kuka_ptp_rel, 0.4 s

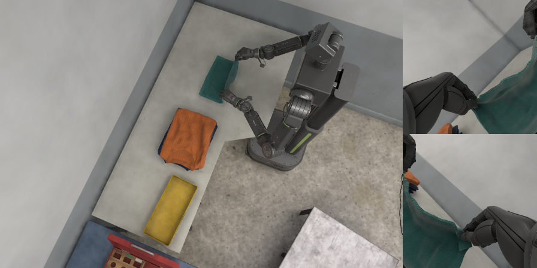R joints -6 37 -32 108 -42 -20 72, 476 -154 947, 59 19 -79, 75 23 62, 0, tips 16 35 105, 19 47 107, 7 45 106, -10 38 102, -23 39 92. L joints 1 34 -43 107 -46 -28 76, 478 102 948, 59 -20 -78, -75 24 -62, 0, tips 13 -34 104, 18 -42 106, 3 -40 106, -11 -39 102, -23 -40 92. Torso joints 890. Base. Camera 258 885 2825, 13 -25 -96, -93 -37 -3

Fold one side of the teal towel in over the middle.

R: PTP_REL {A1 -3.98, A2 0.98, A3 -1.56, A4 1.14, A5 0.43, A6 -2.49, A7 -1.22}
L: PTP_REL {A1 -4.10, A2 0.84, A3 -1.51, A4 1.02, A5 -0.50, A6 -2.01, A7 -0.24}
